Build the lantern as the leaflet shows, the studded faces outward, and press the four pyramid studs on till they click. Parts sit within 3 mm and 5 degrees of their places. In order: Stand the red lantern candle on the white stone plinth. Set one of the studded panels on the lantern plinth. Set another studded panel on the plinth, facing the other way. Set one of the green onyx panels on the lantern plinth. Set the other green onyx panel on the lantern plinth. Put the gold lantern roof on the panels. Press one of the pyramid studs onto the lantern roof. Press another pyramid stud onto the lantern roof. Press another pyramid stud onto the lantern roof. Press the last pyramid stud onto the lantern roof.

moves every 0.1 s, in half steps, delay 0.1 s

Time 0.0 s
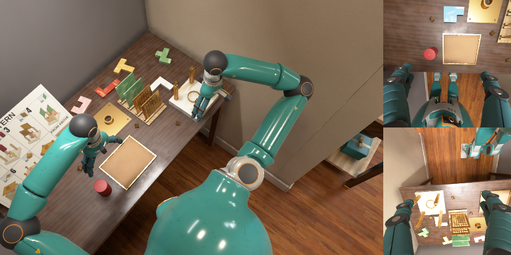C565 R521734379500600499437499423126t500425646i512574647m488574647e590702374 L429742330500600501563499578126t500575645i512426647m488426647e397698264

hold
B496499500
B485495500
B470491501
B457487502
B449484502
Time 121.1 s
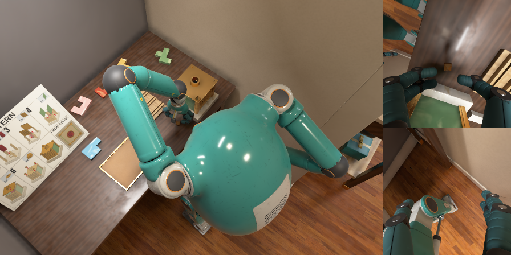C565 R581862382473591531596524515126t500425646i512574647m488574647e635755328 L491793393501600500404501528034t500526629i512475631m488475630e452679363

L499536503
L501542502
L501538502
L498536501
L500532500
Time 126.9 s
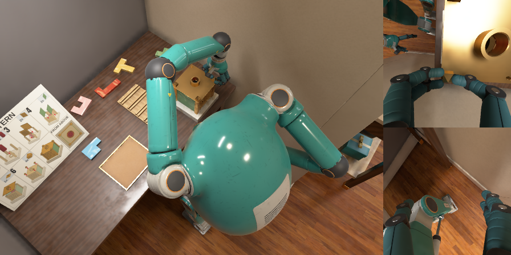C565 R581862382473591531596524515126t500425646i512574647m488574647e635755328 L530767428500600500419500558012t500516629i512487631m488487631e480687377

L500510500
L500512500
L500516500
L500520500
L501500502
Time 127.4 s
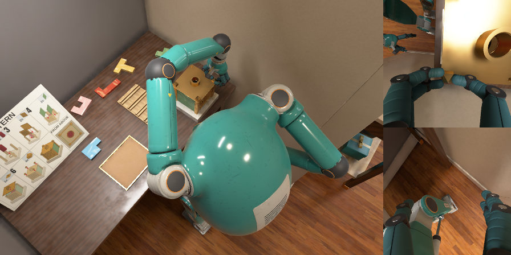C565 R581862381473591531596524515126t500425646i512574647m488574647e635755328 L530767428500600501419500558012t500516629i512487630m488487630e480687377

hold
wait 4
L500498500
L500494500
hold
hold
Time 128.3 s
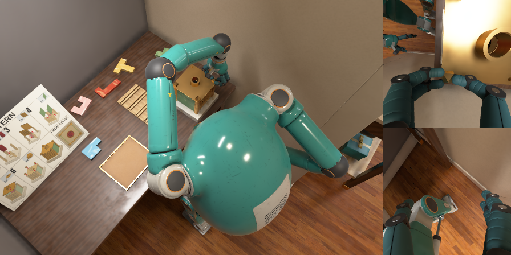C565 R581862382473591531596524515126t500425646i512574647m488574647e635755328 L530767428500600501419500558012t500516629i512488631m488487631e480687377

L500500500
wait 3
Lt500485490i500513492m500513492
Lt500493496i500506497m500506497
Lt500501500i500499500m500499500
Lt500502500i500498500m500498500
Lt500503500i500497500m500497500
Lt500504500i500496500m500496500
Lt500508500i500491499m500492499
Lt500504500i500493499
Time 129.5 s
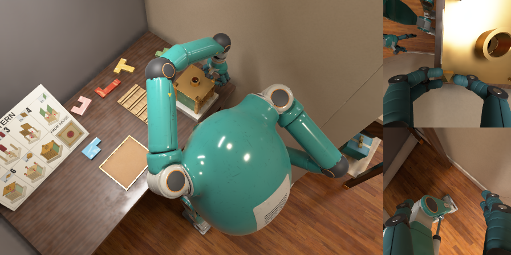C565 R581862382473591531596524515126t500425646i512574647m488574647e635755328 L530767428500600501419500558020t500520629i512484632m488484631e480687377

hold
Lt500499500i500499500m500498500
L500498500
L500480500
L498456501
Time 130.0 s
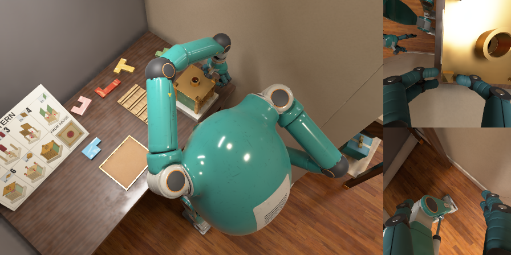C565 R581862382473591531596524515126t500425646i512574647m488574647e635755328 L530767428500600501419500558028t500523629i512478631m488478630e480686377

L488432508500512500500
L471420515500528500500t500502500i500498500m500498500
L448440527500552500500t500503500i500497500m500497500
L428476538498574501500
L417498543498586501500
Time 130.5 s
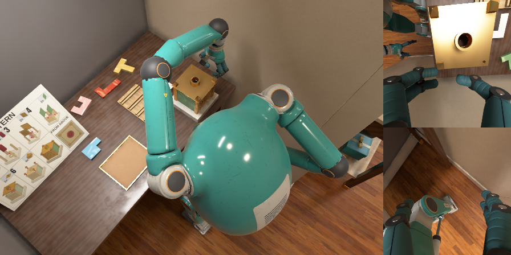C565 R581862382473591531596524515126t500425646i512574647m488574647e636755328 L521750432500600501439499579032t500525629i512476631m488476631e473685375

L415500544500588500500
L415502544500588500500
L415508544500588500500
L419526543500586500500
L425546541500580500500
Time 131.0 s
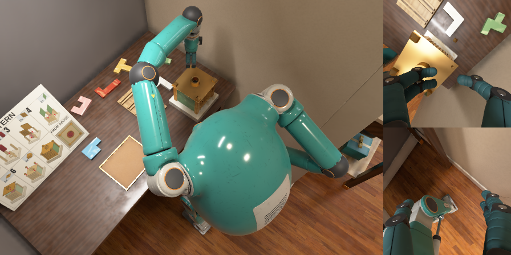C565 R581862382473591531596524515126t500425646i512574647m488574647e635755328 L498752445500600500516500599034t500526629i512475631m488475631e465696378

L445552530500560500500
L466544517501538502500
L484524509503518501500
L495508504502506499500
hold
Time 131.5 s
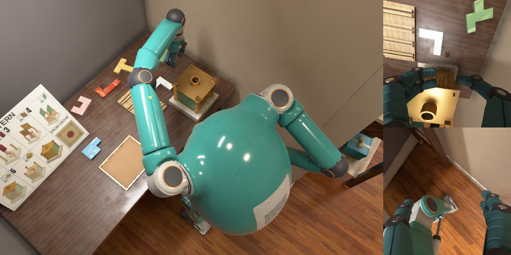C565 R581862382473591531596524515126t500425646i512574647m488574647e635755328 L487762450500600500553500585034t500526629i512475631m488475631e463704380

hold
hold
L495500497 B500500498
L487500494500498500500 B500499494
L480500490500496500500 B500498490
L474500485500494500500 B500497486
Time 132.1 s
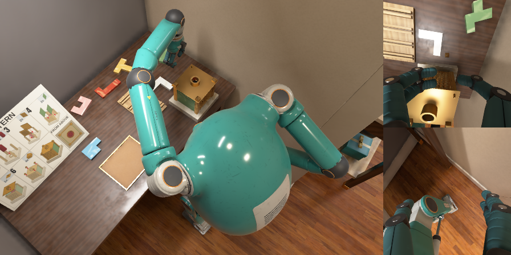C565 R582862381473591531596524514126t500425646i512574647m488574647e636755327 L487762450500600500553500585034t500526629i512475631m488475631e461703380

L469500483500492500500 B500497483
L467500481500492500500 B500497481
L464500480500492500500 B501497480
L464500480500492500500 B501497480
L467500483498494501500e471488482 B500497482
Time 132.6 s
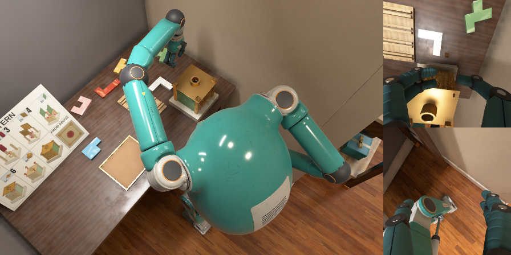C565 R586862380475591533597524507126t500425646i512574647m488574647e636755321 L487762450500600501553499585034t500526629i512475631m488475631e455701383

L474500485498496501500 B500497485
L482498489500496500500 B500498489
L487500494 B500499494
hold
hold
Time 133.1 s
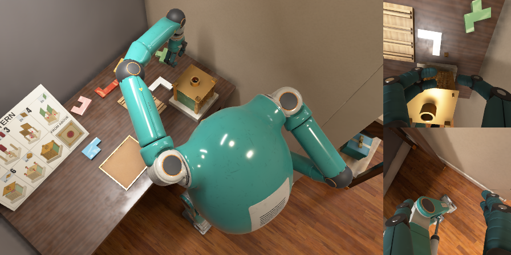C565 R589862378477591534597524503126t500425646i512574647m488574647e637755319 L487762451500600500554500584034t500526629i512475631m488475631e454700385

hold
L504514507t500501500i500499500
L507526517499500498500t500508502i500491503m500491503
L511534520t500511508i500483514m500483514
L511534520501498497500t500520515i500481514m500480514
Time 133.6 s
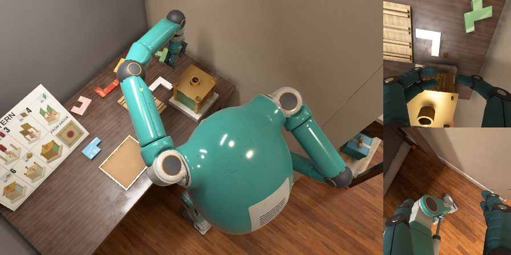C565 R589862378477591534597524503126t500425646i512574647m488574647e637755319 L488766453501600500553500585042t500530631i512471633m488471632e456703387

L510536518t500524513i500481510m500480510
L510534518501500497500i500486504m500487504
L509536516i500490502m500490502
L506536513499500498500m500495501
L505534509
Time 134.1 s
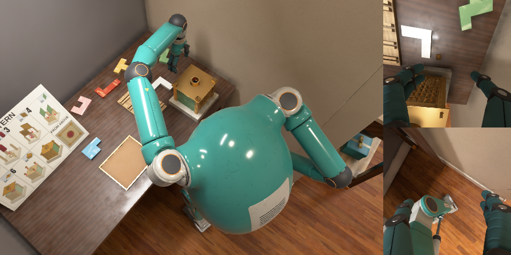C565 R589862378477591534597524503126t500425646i512574647m488574647e637755319 L491776457503600500553499585093t500556646i512446647m488446646e460710390

L504532505
L503530503502500499500t500501500
L501532502
L501532502
L500530500
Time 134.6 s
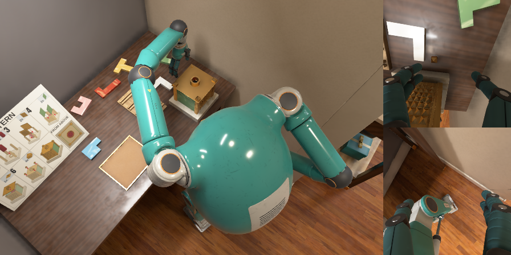C565 R589862378477591534597524503126t500425646i512574647m488574647e637755319 L492784459504600500553498585095t500557645i512444647m488445646e461716391

L500532500
L500532500
L500530500
L500526500
L500516500
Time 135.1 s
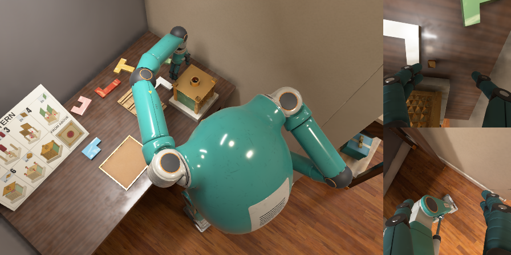C565 R589862378477591534597524503126t500425646i512574647m488574647e637755319 L492793458504600500553498585095t500557645i512444647m488445646e461720391

L500506500
hold
hold
hold
L500504500
L501508502
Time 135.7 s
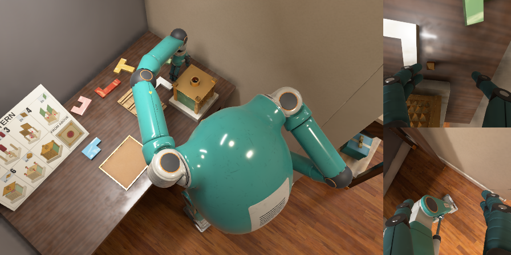C565 R589862378477591534597524503126t500425646i512574647m488574647e637755319 L492794459504600500553498585095t500557645i512444647m488445646e461721391

L501512502
L501512502
L500512500
L500512500
L500512500
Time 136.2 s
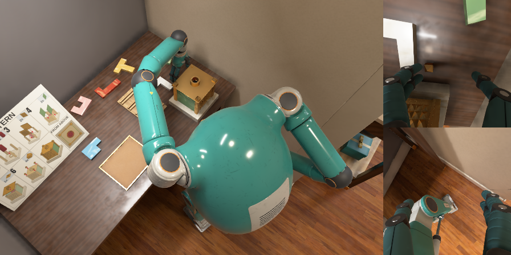C565 R589862378477591534597524503126t500425646i512574647m488574647e637755319 L492797459504600500553498585095t500557645i512444647m488445646e462723392

L498512501
L498510501
L501510502
L503508503
L504508507
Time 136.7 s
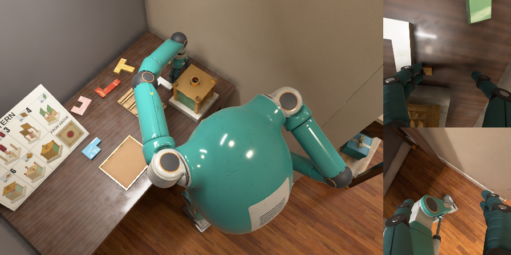C565 R589862378477591534597524503126t500425646i512574647m488574647e637755319 L492800459504600500553498585095t500557645i512444647m488445646e463725392

L507506508501500497500
L507502508
L505500509504500499500
L505500509
L505498509502500499500
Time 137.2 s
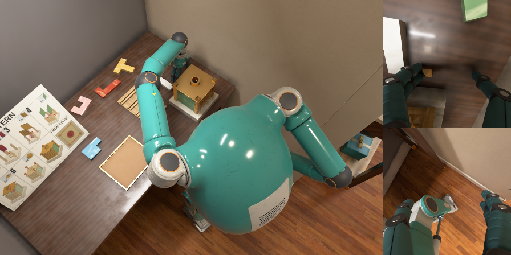C565 R589862378477591534597524503126t500425646i512574647m488574647e637755319 L493801461505600502553496585095t500557645i512444647m488445646e465726392

L507498510
L506498511502500499500
L505500509504500499500
L505500509
L506500511501500497500
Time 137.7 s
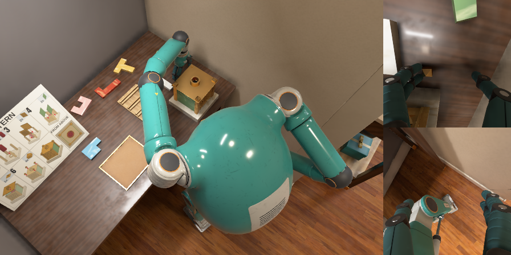C565 R589862378477591534597524503126t500425646i512574647m488574647e637755319 L495801464506600504553494585095t500557645i512444647m488445646e468727393

L507498510
L505498509502500499500
L504498507
hold
L503500501
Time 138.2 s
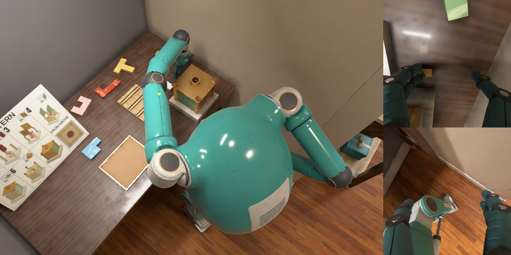C565 R589862378477591534597524503126t500425646i512574647m488574647e637755319 L496801466507600505553492585095t500557645i512444647m488445646e471728394

hold
L500500500
Lt500497500i500502500m500503500
L497498497t500488500i500510500m500511500
L494494494t500488499i500511500m500512498
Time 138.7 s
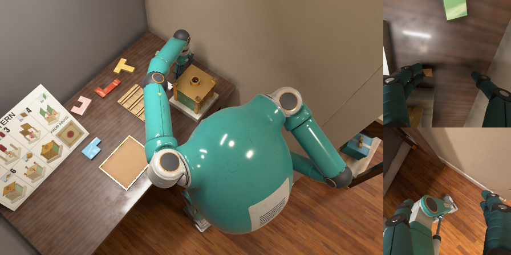C565 R589862378477591534597524503126t500425646i512574647m488574647e637755319 L496801466507600505553492585089t500553645i512447647m488448646e470728394

L493492492498500501500i500511497m500512495
L493494490t500495498i500512491m500513488
L493496492499498503500t500496497i500513485m500513486
L493496492499498503500t500495494i500511487m500511489
L495496491t500493490i500510492m500509495
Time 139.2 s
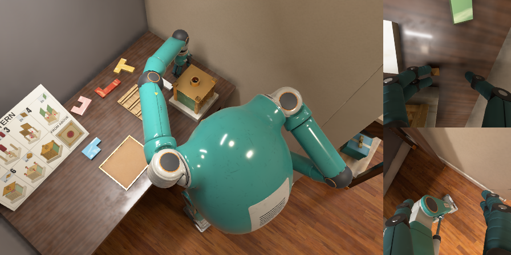C565 R589862378477591534597524503126t500425646i512574647m488574647e637755319 L494799464505600504552494585056t500541642i512468634m488469632e467725393

L495496491499498503500t500489488i500503497m500503499
L496496493497498503500t500490491i500503499m500504500
L498498492t500493495i500503500
L498498492499500503500t500495499
L495496491499498503500t500503504i500503499m500503499
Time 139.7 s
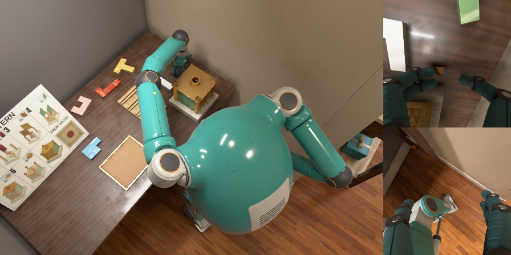C565 R589862378477591534597524503126t500425646i512574647m488574647e637755319 L493798461503600502552496586037t500528629i512474631m488475631e465724392

L495496491t500507503i500501500m500500499
L496496493499498503500t500498499i500501500
L496498493m500499500
L498498492499498503500
L495498491
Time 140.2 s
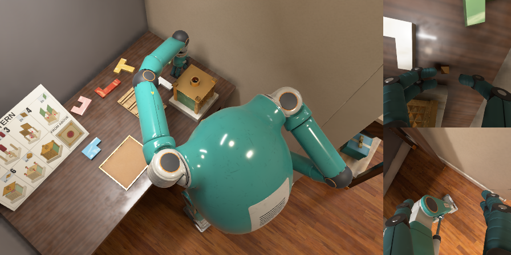C565 R589862378477591534597524503126t500425646i512574647m488574647e637755319 L492797459501600501550498587035t500527630i512475631m488475630e463722392

L495496491498498501500
hold
hold
hold
L504510501499494503500i500501500
L504520501499490503500t500498499i500502499m500502500
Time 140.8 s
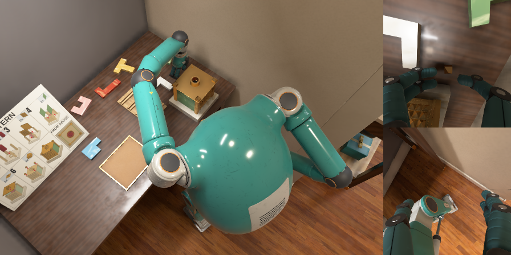C565 R589862378477591534597524503126t500425646i512574647m488574647e637755319 L491797458501600501549499587034t500527630i512475631m488475630e463722392

L504528501t500499500i500501500m500501500
L503530501500496500500
L501530502i500499500
L498524501
L500516500
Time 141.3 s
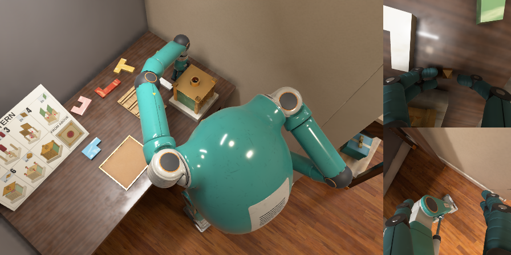C565 R589862378477591534597524503126t500425646i512574647m488574647e637755319 L492804458500600500544500590032t500526630i512476630m488476630e465727392

hold
hold
hold
Lt500495500i500505500m500504500
hold
Lm500504500
